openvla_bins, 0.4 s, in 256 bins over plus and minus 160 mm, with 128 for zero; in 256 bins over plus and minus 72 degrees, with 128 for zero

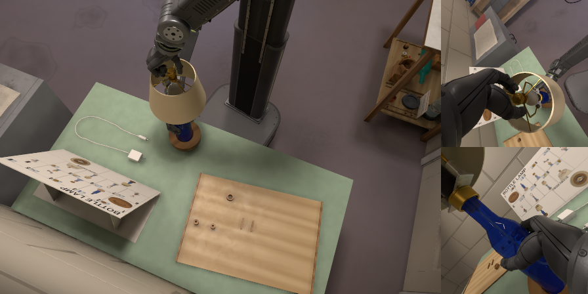R -129 -78 1111, 68 69 -24, -73 62 -28, 47, tips 13 7 104, 18 66 105, 3 67 105, -11 68 102, -24 71 91. L -133 -203 842, 28 43 86, 94 5 -33, 36, tips 13 -15 104, 20 -64 105, 6 -64 106, -8 -33 55, -18 -32 50. Base. Camera 1126, 2 -39 -92

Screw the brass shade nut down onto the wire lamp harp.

128 128 128 128 128 128 103 128 128 128 128 128 128 128 128 128 128 128 128 128 127 128 129 129 127 128 128 128 83 128 123 128 128 132 128 128 133 128 128 128 128 128 128 128 128 128 128
